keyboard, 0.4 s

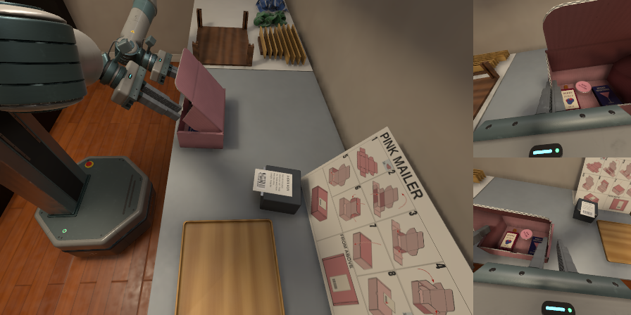R -152 486 507, 74 67 2, 3 0 -100, 25. L -111 549 737, 91 42 0, 0 -1 -100, 2. Base. Camera 660, 5 81 58, 100 -6 0

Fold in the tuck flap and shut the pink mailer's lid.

R> d9 r23 s32 k8 q14 j5 z4 L> s1 x2
